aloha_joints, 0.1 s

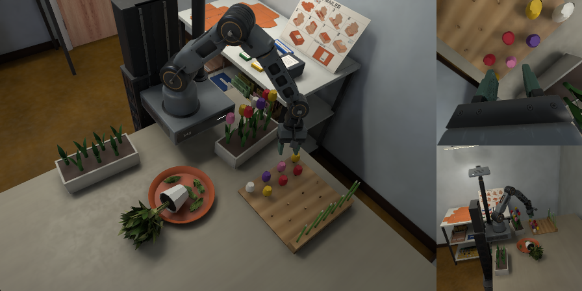R joints -32 34 106 -23 37 84, 481 209 156, 21 -15 -97, -57 -82 0, 47. Torso joints 516. Base. Camera 895 -476 1058, -49 41 -77, 59 81 5
[-0.554, 0.588, 1.847, -0.399, 0.645, 1.471, 0.50, 0.516, 0.000, 0.000, 0.000]

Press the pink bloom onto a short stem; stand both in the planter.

[-0.555, 0.657, 1.846, -0.438, 0.582, 1.519, 0.50, 0.516, 0.000, 0.000, 0.000]
